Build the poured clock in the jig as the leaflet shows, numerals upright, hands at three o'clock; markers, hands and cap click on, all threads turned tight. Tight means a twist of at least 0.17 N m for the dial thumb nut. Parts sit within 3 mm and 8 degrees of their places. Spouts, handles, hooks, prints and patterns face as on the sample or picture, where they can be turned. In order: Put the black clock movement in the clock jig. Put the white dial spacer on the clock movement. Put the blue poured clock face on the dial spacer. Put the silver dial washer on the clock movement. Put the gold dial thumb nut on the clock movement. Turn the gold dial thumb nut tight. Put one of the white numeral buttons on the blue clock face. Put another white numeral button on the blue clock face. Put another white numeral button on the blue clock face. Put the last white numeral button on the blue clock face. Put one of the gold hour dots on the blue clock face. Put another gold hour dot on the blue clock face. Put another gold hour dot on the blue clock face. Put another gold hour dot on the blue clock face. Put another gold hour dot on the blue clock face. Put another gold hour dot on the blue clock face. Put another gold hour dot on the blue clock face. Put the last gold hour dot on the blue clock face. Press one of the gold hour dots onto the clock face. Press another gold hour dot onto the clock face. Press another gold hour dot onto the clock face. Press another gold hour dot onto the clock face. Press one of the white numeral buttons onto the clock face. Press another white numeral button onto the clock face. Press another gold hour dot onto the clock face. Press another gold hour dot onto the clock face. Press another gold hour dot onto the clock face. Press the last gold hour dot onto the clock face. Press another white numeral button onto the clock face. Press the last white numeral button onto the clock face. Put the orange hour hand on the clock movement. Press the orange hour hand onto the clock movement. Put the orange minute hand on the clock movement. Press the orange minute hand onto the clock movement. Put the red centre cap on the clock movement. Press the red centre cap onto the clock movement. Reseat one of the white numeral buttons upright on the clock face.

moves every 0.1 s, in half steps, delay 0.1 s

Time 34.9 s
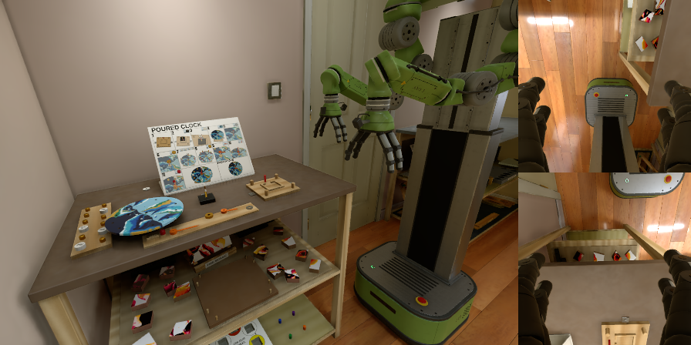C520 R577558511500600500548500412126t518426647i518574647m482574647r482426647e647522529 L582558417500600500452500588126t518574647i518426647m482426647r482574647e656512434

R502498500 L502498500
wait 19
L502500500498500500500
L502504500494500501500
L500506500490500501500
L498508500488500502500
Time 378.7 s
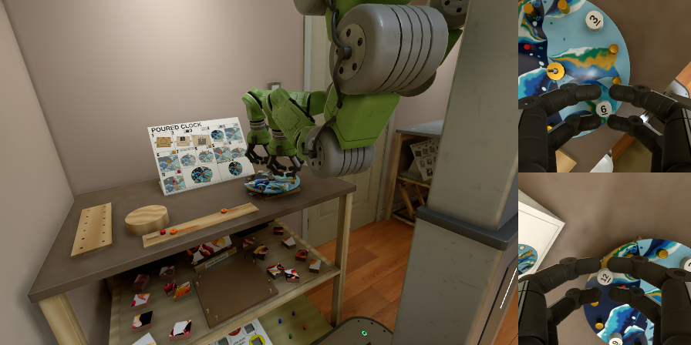C520 R499575480505599514592500461005t518489631i518510631m482511631r482489630e565510437 L521575442511596527592500462006t519511630i518489631m482489631r482511631e536531353

R521496503500498500500 L487500506500506500500t500509500i500491500m500490500r500509500
R540494508500496500500 L468504513502512500500t500512501i500488500m500488500r500512500
R563494515498494500500 L441508523502518500500i500491500m500491500
R584492520496492501500 L421510526500524500500t500504500r500505500
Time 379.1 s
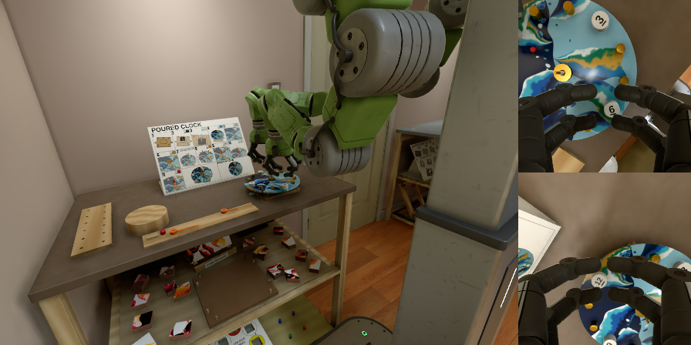C520 R503575480505599514593500463005t518489631i518510631m482511631r482489630e569512437 L517575444513596527590500457020t519519631i518483631m482482631r482517631e535532356

R594490522496490501500 L406510522500528500500
R599488524496490501500e570506492 L399512513504530499500e475502538
R601488523496490501500 L396510495506530499500e452504546
R600488521494490501500 L399508475506528497500
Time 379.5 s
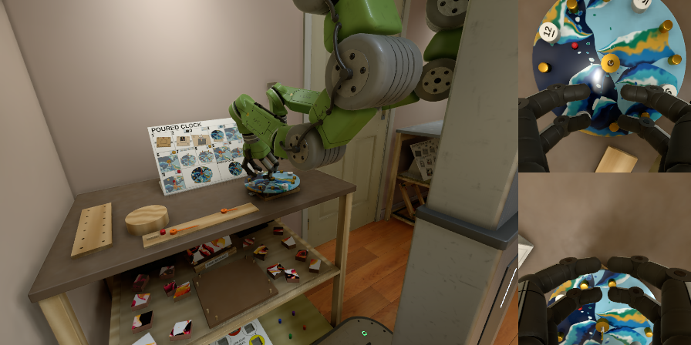C520 R519573485503599512595501468005t518489631i518510631m482511631r482489630e584516434 L500577448519595524581499442029t519523631i518478631m482478631r482522631e527532369

R600490521494490499500 L408508451507524495500
R601488523496490499500 L423508433507520493500
R600488521496490499500 L445510415507516493500
R600488521496490499500 L465510404507512493500
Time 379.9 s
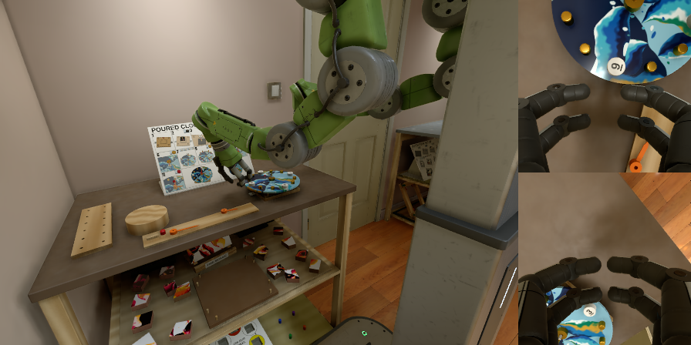C520 R543570491501600508597501476005t518489631i518510631m482511631r482489630e598517431 L477580439529592525567499426029t519523631i518478631m482477631r482522631e518531373

R603488523496490499500 L481510402507510493500
R603488523496490499500 L491510412505506493500
R601488525496490499500 L498514444503504495500
R599490526496490499500 L500518476
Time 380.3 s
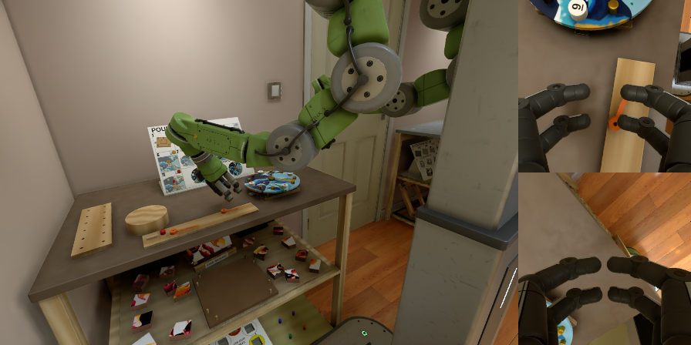C520 R565567495500600505599501484005t518489631i518510631m482511631r482489630e607516428 L472582419536589529561500421029t519523631i518478631m482477631r482522631e518531367

R599490524496490499500e522500501 L501514492
R598490522496490499500e519504505 L502504498
R590494519496492499500e515500508
R573500515496494499500e512500510
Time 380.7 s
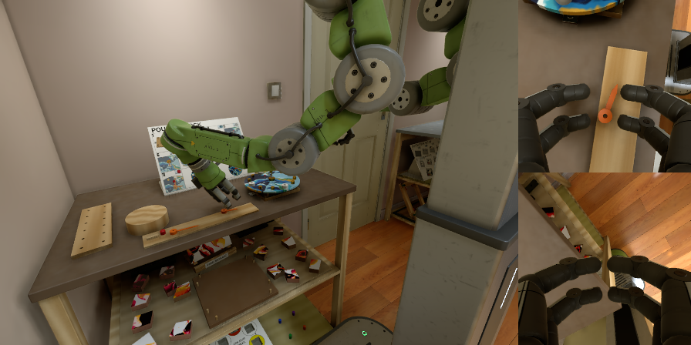C520 R586565501500600502600501491005t518489631i518510631m482511631r482489630e612515428 L472585416537588529560500420029t519523631i518478631m482477631r482522631e519532367

R544510510498496498500e507506507
R519518503e503512504 Le500500500
hold
hold
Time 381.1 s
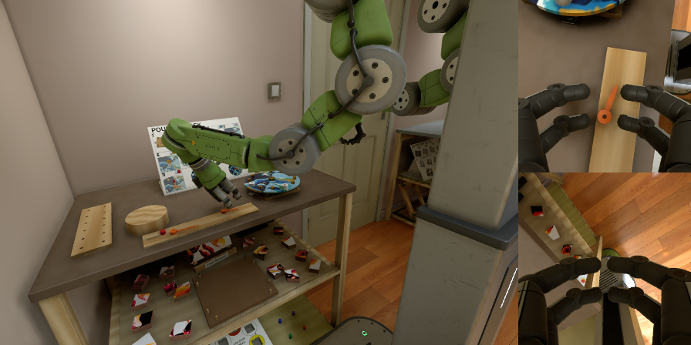C520 R597567503500600500600500494005t518489631i518510631m482511631r482489630e614516429 L472584416537588528561500420029t519523631i518478631m482477631r482522631e519532367

R502500498
hold
hold
Re500490500 L502500498e498490500
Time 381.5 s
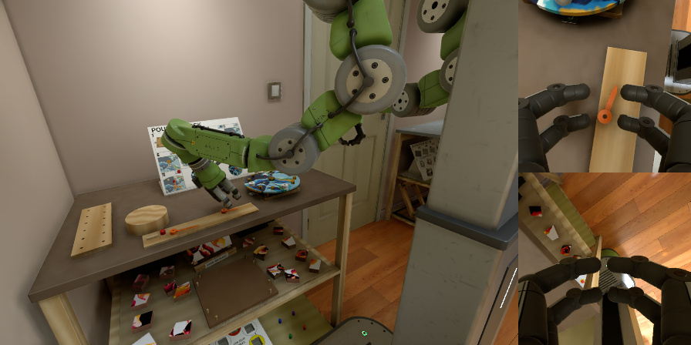C520 R597567503500600500600500494005t518489631i518510631m482511631r482489630e614517429 L472585416537588528560500420029t519523631i518478631m482477631r482522631e519532367

L500510498e498492500
L500520498
L502524498
L502522500
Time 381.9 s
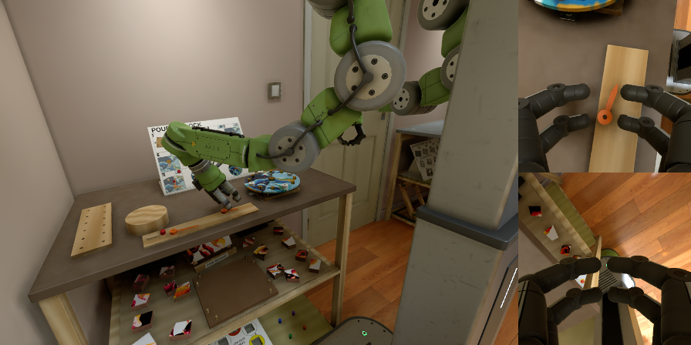C520 R597568503500600500600500494005t518489631i518510631m482511631r482489630e614516429 L472587415537588528560500420029t519523631i518478631m482477631r482522631e519532367

L502520500
L502516498
L502510498
hold
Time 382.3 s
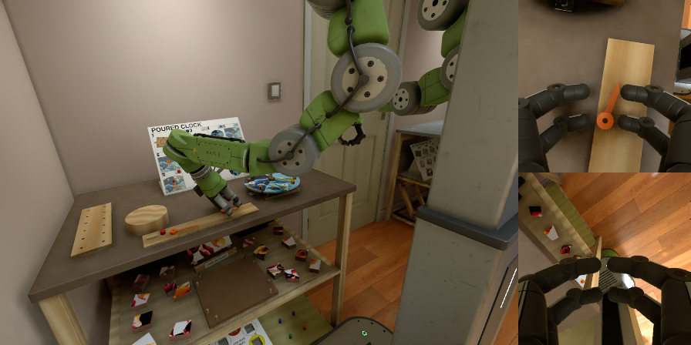C520 R597567503500600500600500494005t518489631i518510631m482511631r482489630e614516429 L472591416537588528560500420029t519523631i518478631m482477631r482522631e519533367

hold
Lt500496500i500503500m500503500r500498501
Lt500494500i500505500m500505500r500496501
Li500505500m500505500
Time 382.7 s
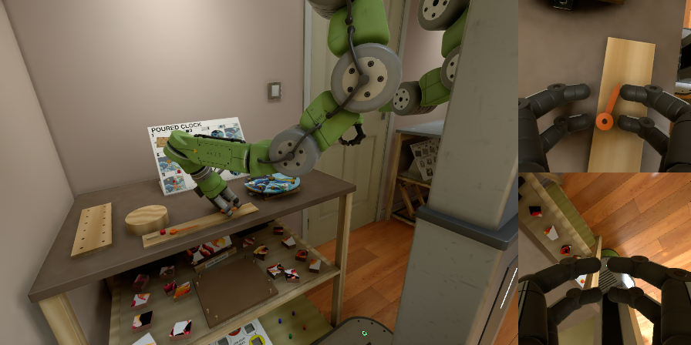C520 R597568503500600500600500494005t518489631i518510631m482511631r482489630e614516429 L472592416537589528561500420026t519521631i518479631m482478631r482522630e519533367

Lt500496500i500505500m500505500r500495500
Li500504500m500504500r500495500
Lt500498500
Lt500500499i500504498m500504498r500497499
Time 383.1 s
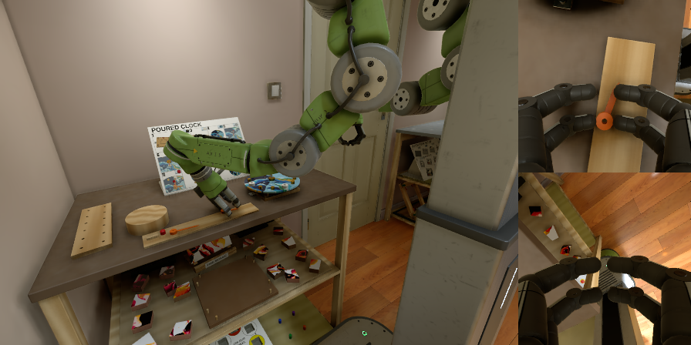C520 R597568503500600500600500494005t518489631i518510631m482511631r482489630e614516429 L472592415537589528561500420016t519516631i518484631m482484631r482516630e519533367

Lt500495495i500512493m500512493r500489494
L502498498t500490492i500518488m500519487r500482489
L500486498t500490494
L502472502t500503504i500491506m500500501r500500502
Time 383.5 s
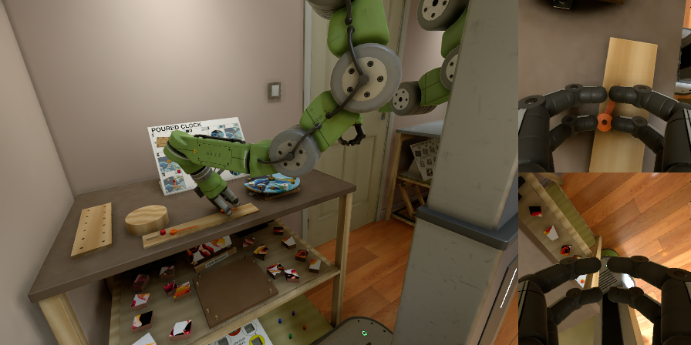C520 R597568503500600500600500494005t518489631i518510631m482511631r482489630e614516429 L472592415537588528560500420000t519510625i518496624m482486629r482515629e519533367

L510458513
L518452528502498498500m500500502
L534458554502496498500r500499501
L550468575502496498500r500498500
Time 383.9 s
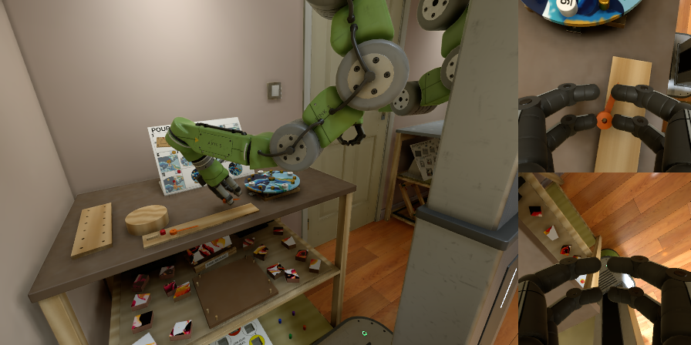C520 R597567503500600500600500494005t518489631i518510631m482511631r482489630e614516429 L474583420537588529562500421011t519514630i518487630m482484631r482516631e520531367

L559472586
L563476586
L567478583500502500500m500502499r500497499
L571476580
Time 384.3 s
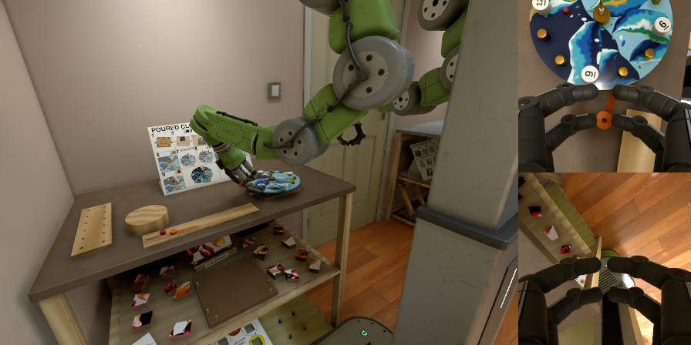C520 R597568503500600500600500494005t518489631i518510631m482511631r482489630e614516429 L485578436537588529562500422013t519514630i518486631m482484632r482516632e522529369

L574474576502494500500m500502498
L577476569502482500500
L577480557500474500500m500503498r500497498
L570484546502472500500
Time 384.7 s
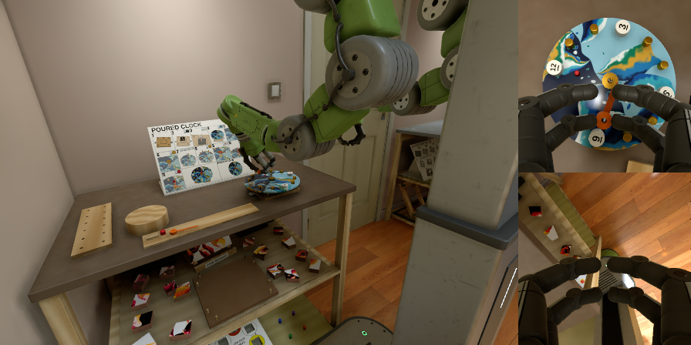C520 R597568503500600500600500494005t518489631i518510631m482511631r482489630e614516429 L501573453535588531566500425013t519514630i518486631m482484631r482515632e525528372

L547500527502480500500
L520514511502490500500
L505512503
L500504500r500497498
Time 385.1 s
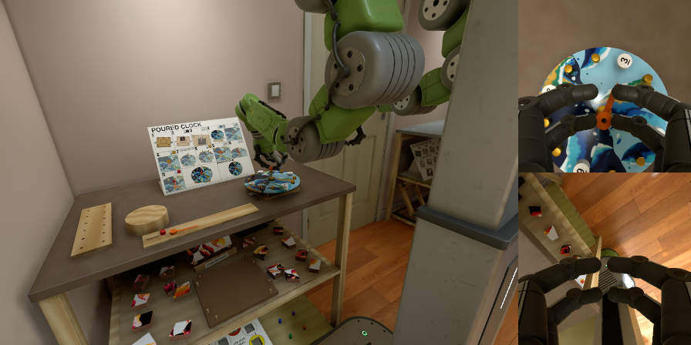C520 R597568503500600500600500494005t518489631i518510631m482511631r482489630e614516429 L511573460530589536577500436013t519514630i518486631m482485631r482515631e528529371

Lm500504498
hold
hold
hold
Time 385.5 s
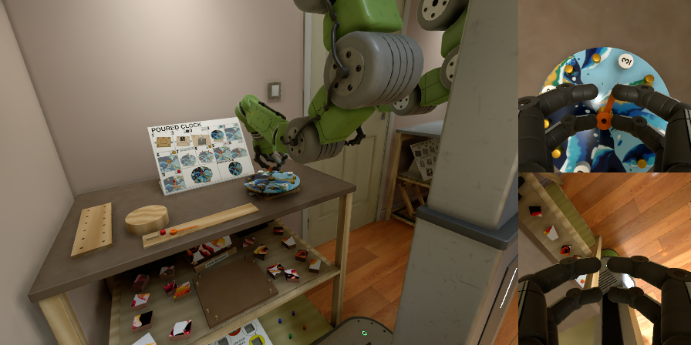C520 R597568503500600500600500494005t518489631i518510631m482511631r482489630e614516429 L511574461530588536577500436013t519514630i518486631m482485630r482515631e528529370

L501508496
L501516496m500504499
L502518498
L500516498r500496498
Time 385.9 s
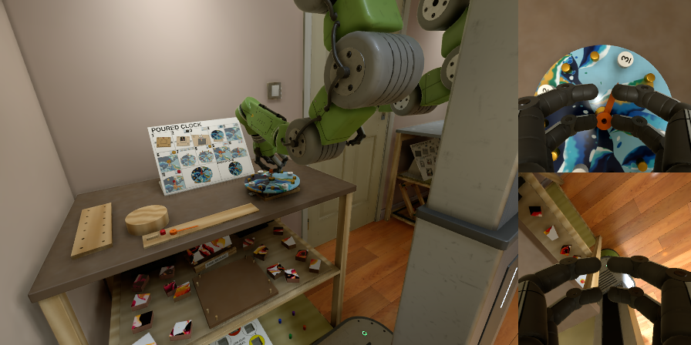C520 R597568503500600500600500494005t518489631i518510631m482511631r482489630e614516429 L512576460530588536577500436013t519514630i518486631m482485631r482515631e528529370

L500518498
L502518498
L502516498m500504498
L500514498
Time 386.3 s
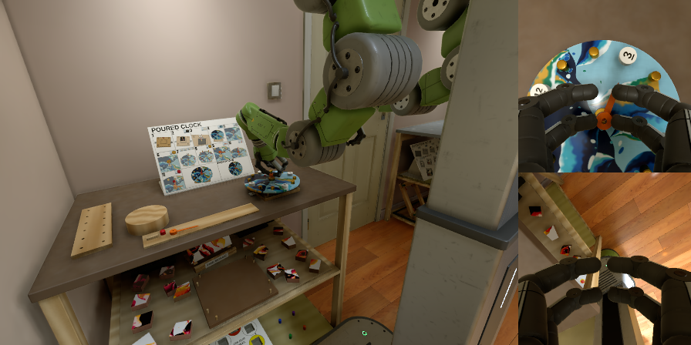C520 R597568503500600500600500494005t518489631i518510631m482511631r482489630e614516429 L512580460530588536577500436013t519514630i518486631m482485631r482515631e529530370

hold
Lm500505498
Lr500496499
hold
Lt500503500i500497500m500502499r500499499
Lt500506500i500494500m500498499r500503500
Lm500497499r500504500
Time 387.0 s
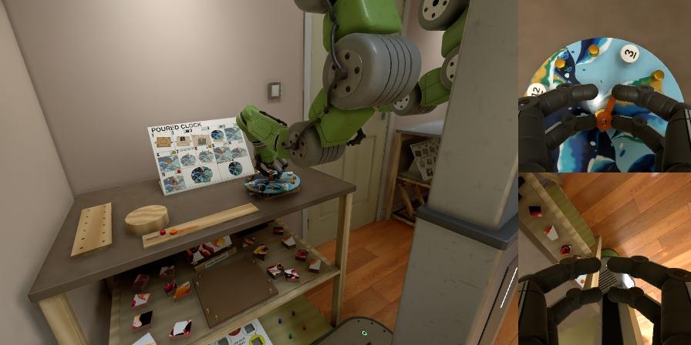C520 R597568503500600500600500494005t518489631i518510631m482511631r482489630e614516429 L512581460530588536577500436014t519515630i518485631m482485631r482515630e529531370

Lm500497499r500504500
R500498498 Lm500497500r500503500
Le497516505
Lm500498501r500501501
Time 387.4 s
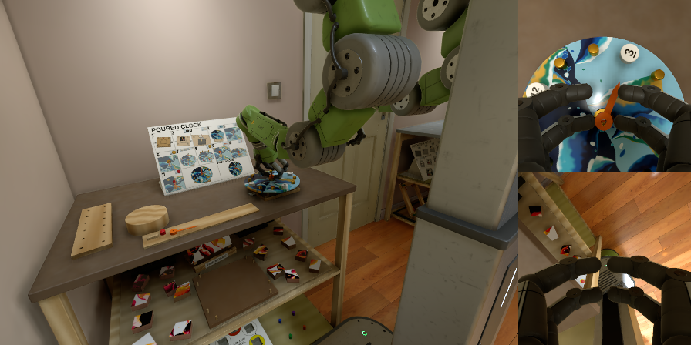C520 R597568503500600500600500494005t518489631i518510631m482511631r482489630e614516429 L512582460530588536577500436024t519520630i518480631m482482630r482519630e529531370

hold
L502500498
hold
Le499506504
hold
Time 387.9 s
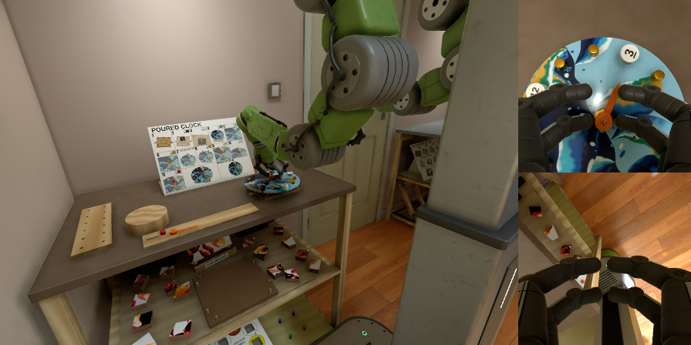C520 R597567503500600500600500494005t518489631i518510631m482511631r482489630e614515429 L512582460530588536577500436025t519520630i518480631m482480630r482520631e529532370

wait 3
L500498498
hold
L500498498
hold
hold
L500490498496500503500
L500482498491500507500
